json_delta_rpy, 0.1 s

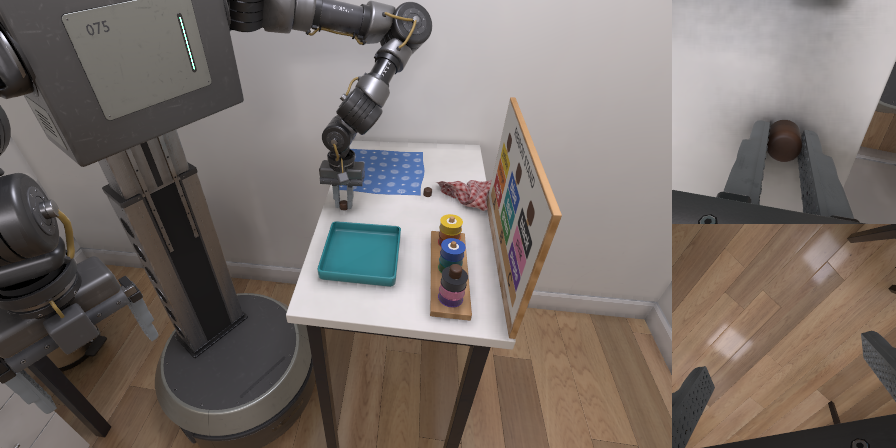R 484 -315 1048, 0 0 -100, 0 100 0, 110. L 264 336 800, 0 0 -100, -85 -53 0, 23. Base. Camera 878 -301 1451, -55 54 -63, 73 68 -6

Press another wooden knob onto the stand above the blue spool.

{"left": {"position": {"x": 1.3, "y": -0.2, "z": 11.8}, "grip": 0.00}}
